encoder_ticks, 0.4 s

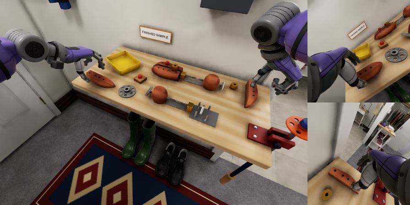R joints 126 37 -104 77 -109 104 -41, 599 -296 76, 10 3 -99, -15 -99 -5, 62, tips 15 8 124, 24 85 126, 6 86 125, -10 40 66. L joints 101 72 -78 96 81 -35 3, 592 329 55, 19 -7 -98, -91 36 -20, 62, tips 15 -8 124, 24 -85 125, 6 -86 125, -10 -41 66. Torso joints 380. Base. Camera 179 14 406, 65 12 -75, 18 -98 0
3483,2464,870,2925,804,3232,1578,62,15,8,124,24,85,126,6,86,125,-10,40,66,3198,2873,1157,3140,2973,1644,2084,62,15,-8,124,24,-85,125,6,-86,125,-10,-41,66,380,0,0,2048

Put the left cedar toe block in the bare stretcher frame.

3439,2380,873,2775,804,3206,1582,62,15,8,124,24,85,126,7,85,125,-10,40,66,3199,2873,1157,3143,2970,1642,2089,62,15,-8,124,24,-85,126,6,-85,125,-10,-41,66,380,0,0,2048
